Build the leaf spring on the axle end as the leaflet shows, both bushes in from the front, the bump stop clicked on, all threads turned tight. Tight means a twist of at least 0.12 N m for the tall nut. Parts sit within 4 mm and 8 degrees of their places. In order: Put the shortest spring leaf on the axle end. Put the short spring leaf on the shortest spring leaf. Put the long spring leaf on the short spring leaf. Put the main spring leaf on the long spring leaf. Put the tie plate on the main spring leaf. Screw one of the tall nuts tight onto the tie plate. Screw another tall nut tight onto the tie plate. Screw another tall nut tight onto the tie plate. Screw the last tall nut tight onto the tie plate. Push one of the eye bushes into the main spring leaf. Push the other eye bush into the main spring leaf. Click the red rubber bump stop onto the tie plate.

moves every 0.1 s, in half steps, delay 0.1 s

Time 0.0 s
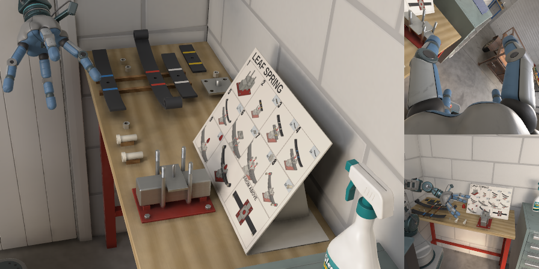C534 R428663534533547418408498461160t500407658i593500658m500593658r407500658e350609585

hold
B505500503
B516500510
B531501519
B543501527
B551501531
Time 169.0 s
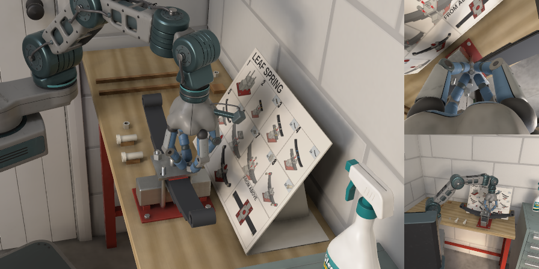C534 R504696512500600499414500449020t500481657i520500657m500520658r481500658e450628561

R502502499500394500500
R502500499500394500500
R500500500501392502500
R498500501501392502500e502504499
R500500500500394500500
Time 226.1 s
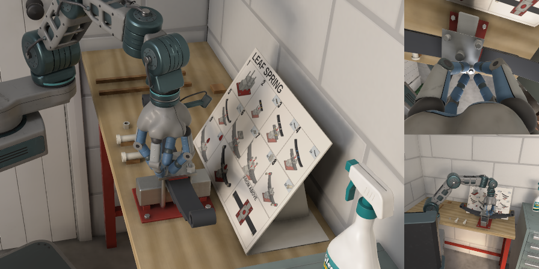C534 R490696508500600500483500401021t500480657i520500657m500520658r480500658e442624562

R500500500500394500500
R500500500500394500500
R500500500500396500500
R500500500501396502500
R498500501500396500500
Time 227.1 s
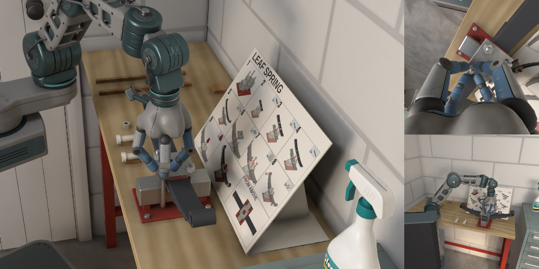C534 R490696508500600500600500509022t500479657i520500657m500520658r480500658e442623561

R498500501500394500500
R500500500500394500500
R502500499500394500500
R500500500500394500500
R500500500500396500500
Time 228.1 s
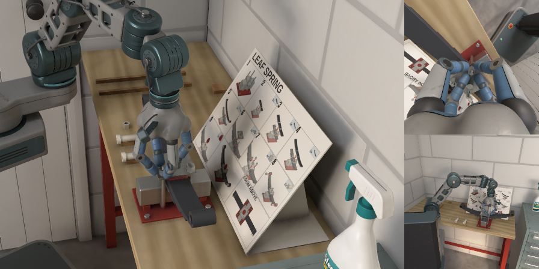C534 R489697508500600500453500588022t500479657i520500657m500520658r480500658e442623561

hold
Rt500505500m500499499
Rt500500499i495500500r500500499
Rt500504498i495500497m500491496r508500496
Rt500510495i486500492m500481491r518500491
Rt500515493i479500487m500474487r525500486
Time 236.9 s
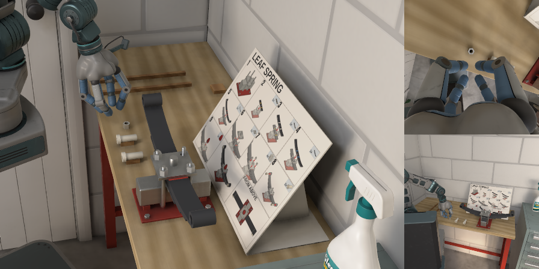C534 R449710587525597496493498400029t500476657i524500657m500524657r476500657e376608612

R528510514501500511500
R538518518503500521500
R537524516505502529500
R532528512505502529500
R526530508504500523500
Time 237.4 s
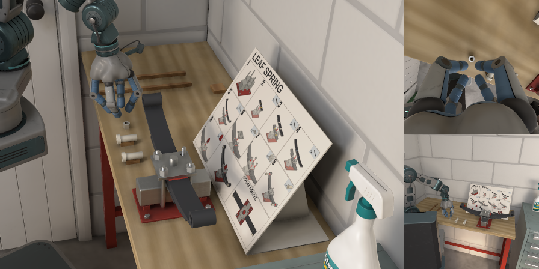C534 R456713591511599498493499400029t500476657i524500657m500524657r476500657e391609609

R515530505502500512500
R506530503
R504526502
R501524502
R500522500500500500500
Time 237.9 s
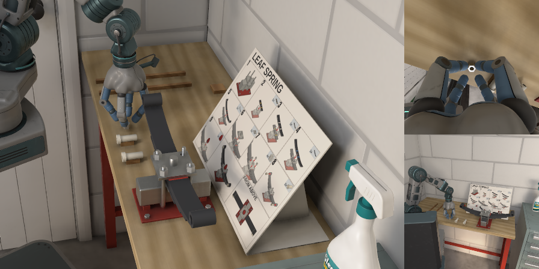C534 R459721592500600500492500400029t500476657i524500657m500524657r476500657e404612607

R499520498
R500512500
R500504500
hold
hold
hold
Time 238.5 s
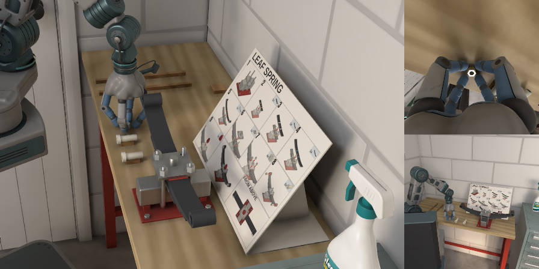C534 R459725592500600500492500400029t500476657i524500657m500524657r476500657e407613606

Rt500504500i496500500m500496500r504500500
hold
Rt500504500i496500500m500496500r504500500
Rt500504500i496500500m500496500r504500500
Rt500504500i496500500m500496500r504500500
Rt500504500i496500500m500496500r504500500
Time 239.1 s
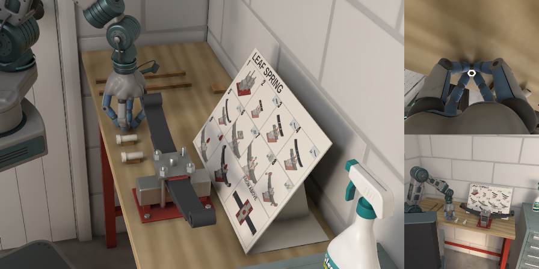C534 R459725592500600500492500400018t500482657i519500657m500519657r481500657e407613606

Rt500505500i495500500m500495500r504500500
Rt500502499i497500499m500497499r503500499
Rt500507496i488500494m500488494r511500494
Rt500512492i481500488m500480488r519500488
Rt500514492i478500487m500478487r521500488
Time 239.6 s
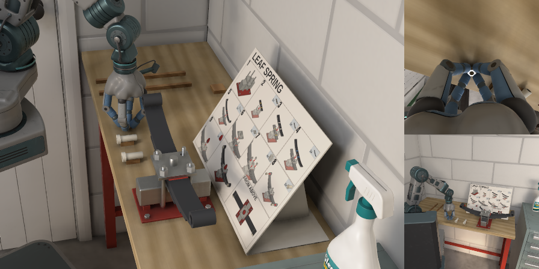C534 R459725592500600500492500400013t500484657i516500657m500517657r484500657e407613606

Rr520500488
Ri480500488
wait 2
R500488500
R500474500
R499464498500496500500
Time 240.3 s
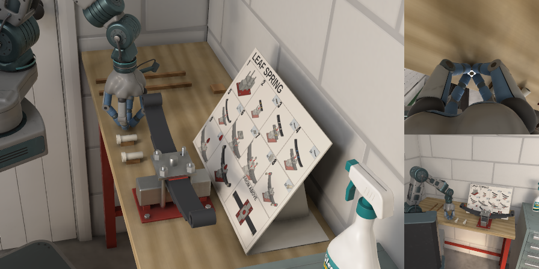C534 R460723592500600500492500400012t500485656i515500657m500516657r484500656e406613606

R498460497500488500500
R493448483498470497500
R487436466494450494500
R481428446489426493500
R480428433485408495500
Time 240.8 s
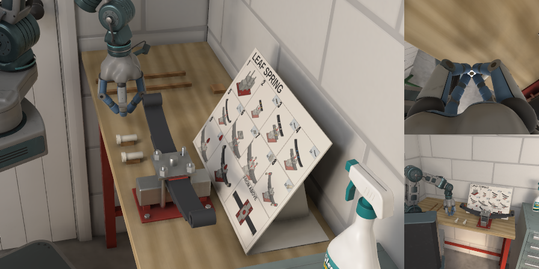C534 R458712588503600498514498401012t500485656i515500657m500516657r484500656e397610608

R484432427483398498500e459498500
R492440424483394503500
R501448428481394506500
R515454429477394508500
R526462432471394510500
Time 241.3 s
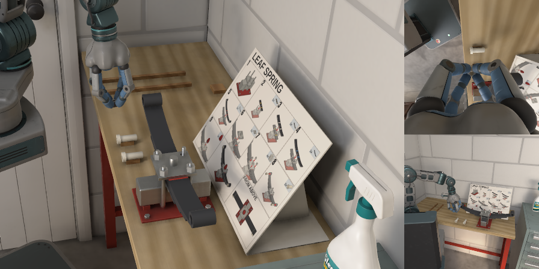C534 R455693568510599489590486460012t500485656i515500657m500516657r484500656e388609609

R535468436466396510500
R544476443463402512500
R546484451461410513500
R545488458469422515500
R545492463477428520500
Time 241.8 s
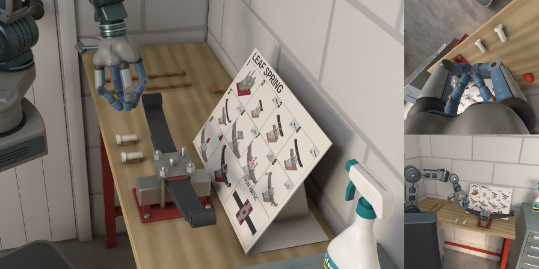C534 R464686553517595473591496541012t500485656i515500657m500516657r484500656e393609606

R556496457484420528500
R565496449489408534500
R576498443503400537500
R579502441515398538500
R580508438521404532500e626546406
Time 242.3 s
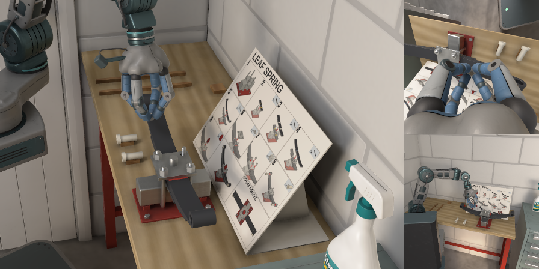C534 R481685540511597478525519595012t500485656i515500657m500516657r484500656e413613598

R576512443524414526500e619550402
R563516453522432518500
R550520462515450510500
R533522477509466504500
R519520489504478500500t500512494m500478487r519500489
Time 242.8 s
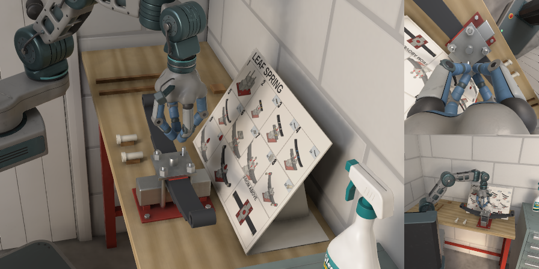C534 R498689527500600499461501592012t500485656i515500657m500516657r484500656e441624575

R510514497502488499500
hold
hold
hold
R499500498
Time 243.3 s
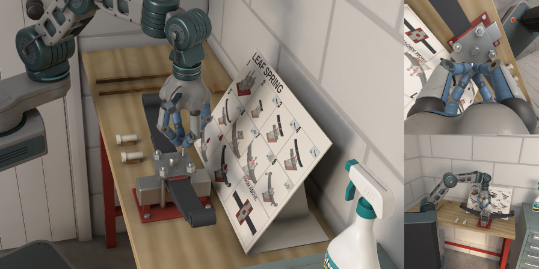C534 R499691527500600500454500589012t500485656i515500657m500516657r484500656e444626572

hold
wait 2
R500500500500494500500
R500502500499480498500
R501504502499474498500
R499506503500478500500
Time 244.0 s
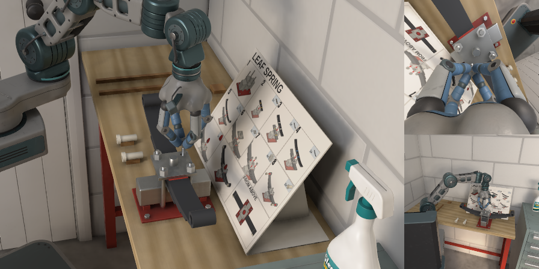C534 R499691526500600500448500586012t500485656i515500657m500516657r484500656e443626572

R500508500500486500500
R500510500
R500512500
R500512500
R500510500
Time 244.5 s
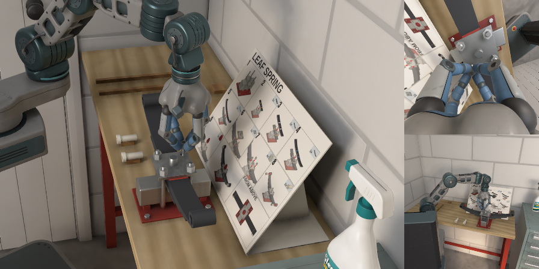C534 R499694527501600500439500579012t500485656i515500657m500516657r484500656e443626572

R500510500
R500510500
R500512500
R500508500
hold
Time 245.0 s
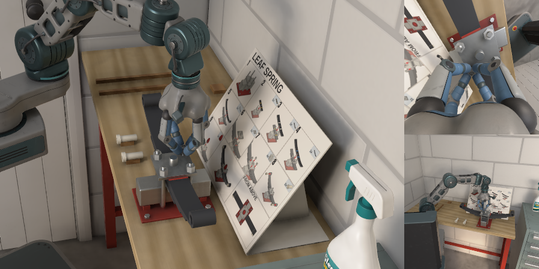C534 R500696527501600500439500579012t500485656i515500657m500516657r484500656e443626572

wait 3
R499500498
hold
hold
R499500498500544500500
R499500498498588501500
R499500498498608501500
R499500498500608500500
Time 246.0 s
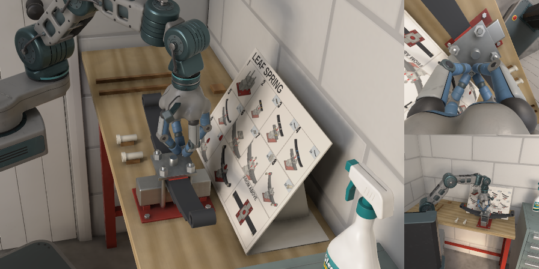C534 R499697527500600500465500594012t500485656i515500657m500516657r484500656e443626572

R499500498500608500500e502508499
R499500498500608500500
R499500498500610500500
R499500498500608500500
R499500498500608500500
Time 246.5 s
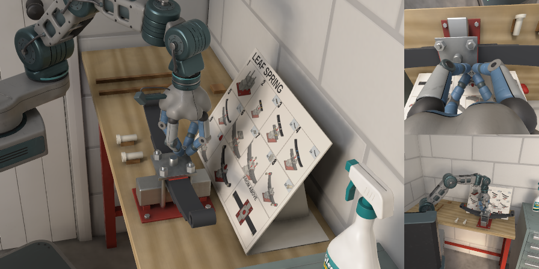C534 R499697527500600500559500581012t500485656i515500657m500516657r484500656e444627572

R499500498500608500500
R499500498500608500500e502508499
R499500498500608500500
R499500498500610500500
R499500498500610500500
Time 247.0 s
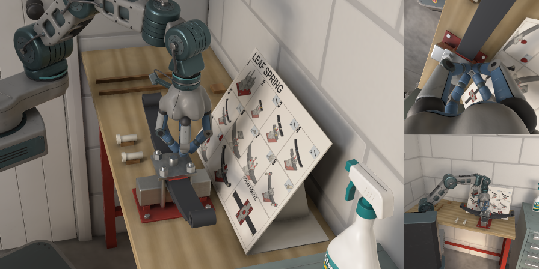C534 R499697527500600500600500496012t500485656i515500657m500516657r484500656e444628572

R499500498500608500500
R499500498500608500500
R501500497500608500500
R501500497500608500500e500506500
R501500497500608500500
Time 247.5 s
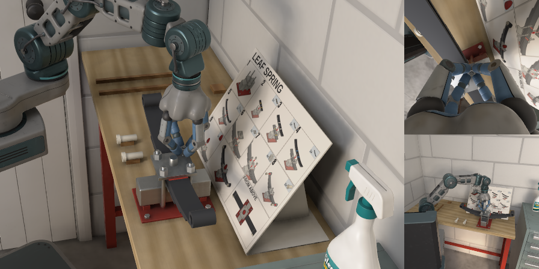C534 R500697527500600500551500414012t500485657i515500657m500516657r484500656e444627572

R499500498500608500500
R501500497500608500500
R501500497500608500500
R499500498499608498500
R499500498499608498500
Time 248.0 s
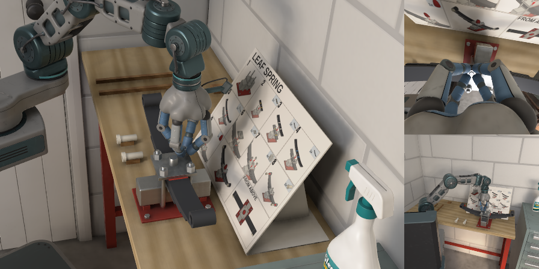C534 R500697527500600500457500410012t500485657i515500657m500516657r484500656e444628571

R499500498500608500500e498504501
R501500497500608500500t500512494i480499488m500478486r519499489
R498500497500608500500
R498500497500602500500
R501500497500564500500i480499488r519499489
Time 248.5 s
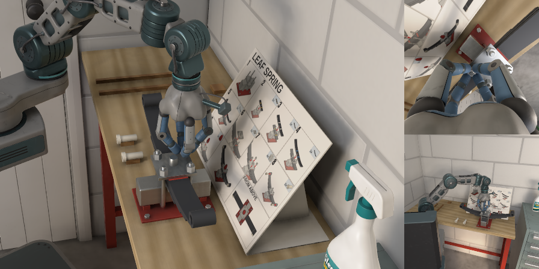C534 R500697527500600500403500477012t500485657i515500657m500516657r484500656e443628572

R499500498500524500500i480499488r519499489
Ri480499488r519499489
Ri480499488r519499489
Ri480499488r519499489
R501498497t500506497i490499495m500489494r510499495
R501492497t500501500i499500500m500501500r501500500
R499488498500476500500t500498500i502500500m500502500r498500500
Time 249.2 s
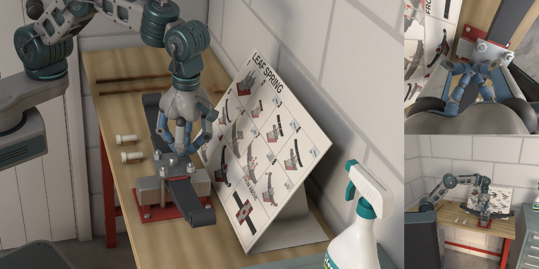C534 R500697527500600500401500515012t500484657i515500656m500516657r484500657e444627572

R499486498500434500500t500498500i502500500m500502500r498500500
R497490499500402500500e498502501
R498498501500392500500t500499500r500500499e500504500
R499500503500390500500t500498500i502500500
R501500502500390500500m500501500r499500500
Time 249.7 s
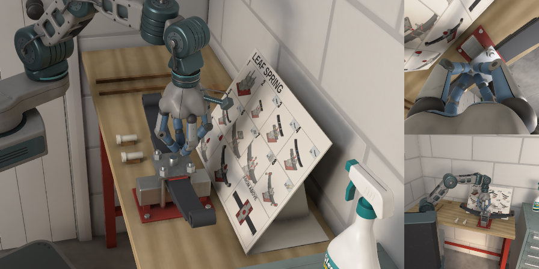C534 R499695526500600500406500466017t500482657i518500657m500518657r481500657e443627572

R500500500500392500500i502500500e503504498
R501500502500392500500r499500501
R501500502500392500500t500499501m500501501
R500500500500392500500e503504498
R499500498500392500500
